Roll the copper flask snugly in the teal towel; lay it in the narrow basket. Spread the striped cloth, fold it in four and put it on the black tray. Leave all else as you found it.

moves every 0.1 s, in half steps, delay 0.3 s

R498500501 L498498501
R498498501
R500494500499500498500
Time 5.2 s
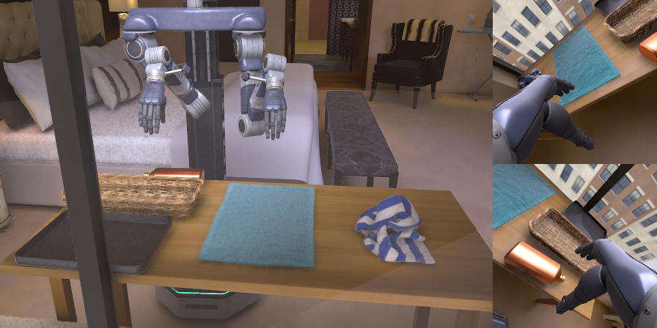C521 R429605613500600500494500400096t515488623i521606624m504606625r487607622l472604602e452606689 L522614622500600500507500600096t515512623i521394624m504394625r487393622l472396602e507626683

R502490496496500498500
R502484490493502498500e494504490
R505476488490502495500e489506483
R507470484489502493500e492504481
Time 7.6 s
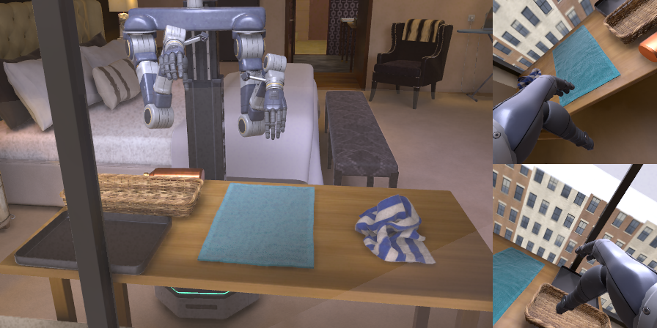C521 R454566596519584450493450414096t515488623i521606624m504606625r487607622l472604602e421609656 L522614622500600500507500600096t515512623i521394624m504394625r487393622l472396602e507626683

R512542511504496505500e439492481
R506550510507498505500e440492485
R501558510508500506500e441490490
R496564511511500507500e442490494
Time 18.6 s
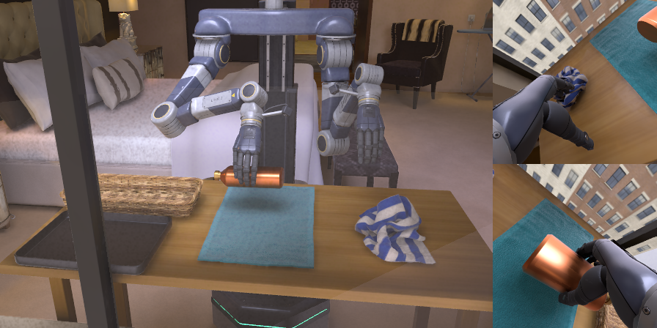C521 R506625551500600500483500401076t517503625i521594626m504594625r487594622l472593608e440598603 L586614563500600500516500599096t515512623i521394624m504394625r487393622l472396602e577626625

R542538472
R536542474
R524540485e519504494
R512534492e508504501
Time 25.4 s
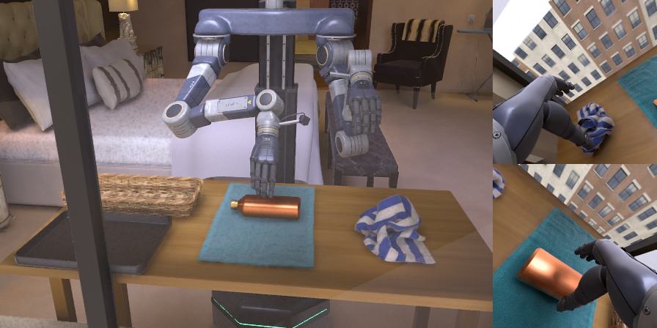C521 R518630543500600500484500401096t515491624i521603625m503603626r487604622l472599605e450596596 L576589542498594465511535593096t515512623i521394624m504394625r487393622l472396602e591621610

L464476491486506499500e563466491
L465490496490506498500e564464495
L467502499493508498500e564462501
L470516502497508497500e565460508
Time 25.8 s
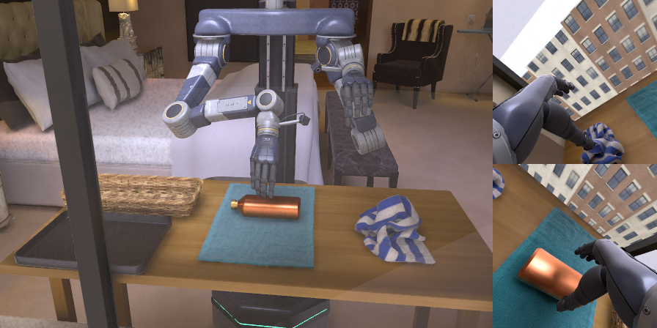C521 R518630543500600500484500401096t515491624i521603625m503603626r487604622l472599605e450596596 L568579536498587451514548586096t515512623i521394624m504394625r487393622l472396602e604615605

L475530508500506497500e561456513
L481540511506506498500e562456518
L489550515509506498500e558454522
L496558520512504498500e555454524
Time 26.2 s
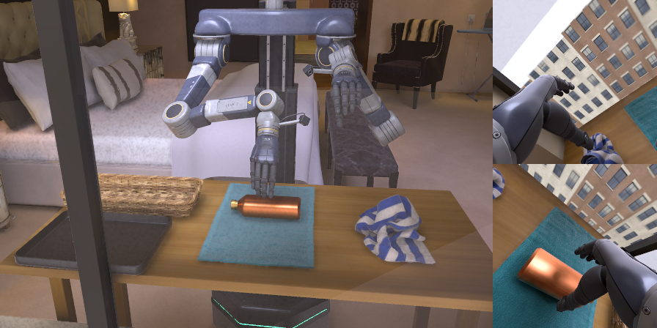C521 R518630543500600500484500401096t515491624i521603625m503603626r487604622l472599605e450596596 L561579535497585447520553583096t515512623i521394624m504394625r487393622l472396602e618606605

L502564524516502500500e549454527
L508566528518500500500e545454528
L513566528518498500500e537456529
L517566533518496500500e533458530
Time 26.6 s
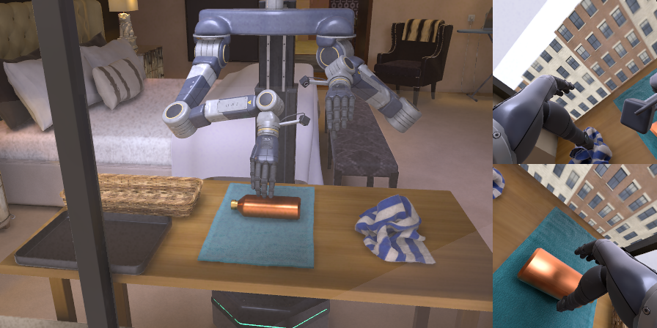C521 R518630543500600500484500401096t515491624i521603625m503603626r487604622l472599605e450596596 L559590538497588452523547585096t515512623i521394624m504394625r487393622l472396602e631597610

L519562534518496500500e531460527
L520556536518496500500e524464525
L521550534517494501500e519470523
L519544531515494503500e517472520
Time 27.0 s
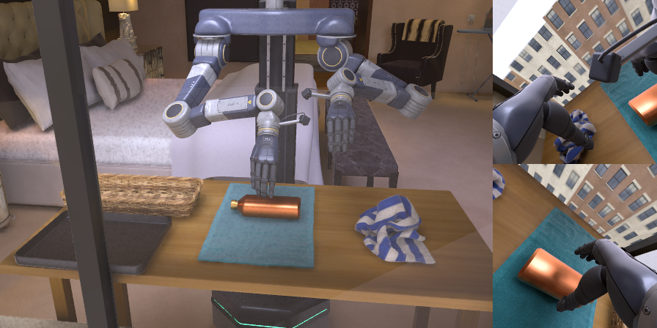C521 R518630543500600500484500401096t515491624i521603625m503603626r487604622l472599605e450596596 L562606545497593465522535591096t515512623i521394624m504394625r487393622l472396602e640587617

L516536528513494502500e513474515
L514526522511496501500e508482512
L507518518508498501500e505490509
L505510512e503492503
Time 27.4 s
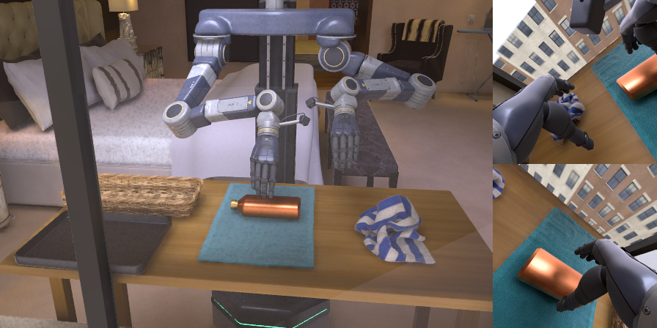C521 R518630543500600500484500401096t515491624i521603625m503603626r487604622l472599605e450596596 L567618552497597477518523596096t515512623i521394624m504394625r487393622l472396602e645580623

L501504507502498499500
hold
L498498501500500500500
hold
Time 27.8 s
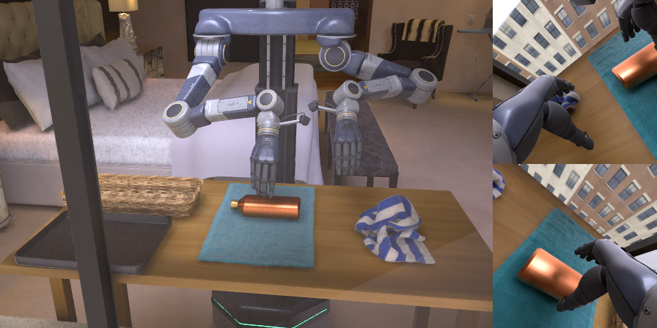C521 R518630543500600500484500401096t515491624i521603625m503603626r487604622l472599605e450596596 L569622556497598483515518597096t515512623i521394624m504394625r487393622l472396602e646577625

Rt500502501i500498501m501499500r500498500l500498501 Lt500499500i500501500m500502500r500502500l500501501
R495498507500498500500t500513501i500490501m501491500r500490500l500490504 L495500504500502500500t500490501i500510501m500510500r500510500l500507504
R489498515500496500500t500514500i500489500m500489499r500488500l500488504 L488502505502504499500t500489501i500513501m500512500r500512500l500508504
R478498529500492500500t500511500i500491500m500489500r500488500l500488502 L478506508506510498500t500485501i500514501m500512500r500512500l501508504
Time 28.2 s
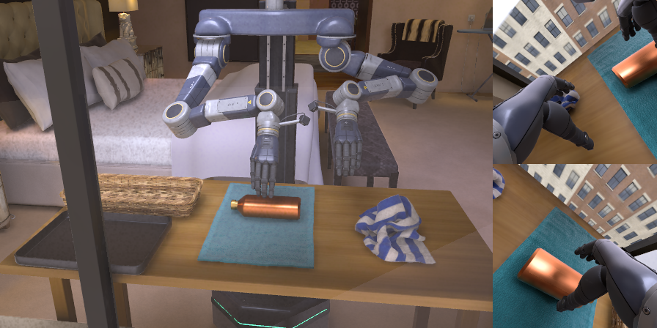C521 R518630543500600500484500401096t515491624i521603625m503603626r487604622l472599605e450596596 L569622556497598483515517597096t515512623i521394624m504394625r487393622l472396602e646577625

R468496546499488498500t500508499i500493499m500488500r500488500l500490500 L468510509509514498500t500487500i500512500m500512500r500512500l501509504
R459496556500484500500t500513500i500490500m500488500r500488500e445514544 L459512511509518498500t500487500i500512500m500512500r500512500l500508503
R454498563500482500500t500513500i500491500m500488500r500488500l499492499e441510551 L455514515510520497500t500488500i500511500m500512500r500512500l500510502
R452498567500482500500t500512500i500489500m500488500r500488500l499497500e438510560 L453516516510522497500t500488500i500512500m500512500r500512500l500513501
